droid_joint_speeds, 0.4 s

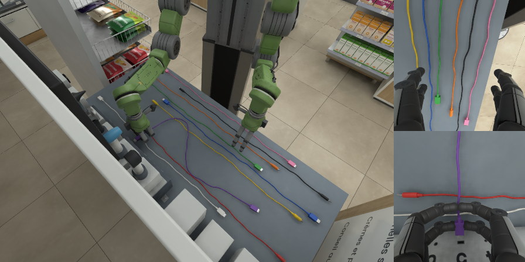R joints -2 2 27 70 139 123 72, 508 -174 26, 0 2 -100, 37 93 2, 0, tips 19 -9 130, 18 5 130, -18 14 129, -18 -14 129. L joints 9 -6 -8 129 114 155 90, 351 238 68, 0 0 -100, -96 26 0, 126, tips 18 74 147, 18 -74 147, -18 -74 147, -18 74 147. Torso joints 835. Base. Camera 843 216 821, -48 -20 -85, -39 92 1

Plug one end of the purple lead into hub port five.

[0.00, 0.03, -0.01, -0.03, 0.00, 0.00, -0.01, 1.00, 0.000, 0.000, 0.000, 0.000, 0.000, 0.000, 0.000, 0.000, 0.000, 0.000, 0.000, 0.000, 0.00, 0.00, 0.00, 0.00, 0.00, 0.00, 0.00, 0.00, 0.000, 0.000, 0.000, 0.000, 0.000, 0.000, 0.000, 0.000, 0.000, 0.000, 0.000, 0.000, 0.000, 0.000, 0.000, 0.000]
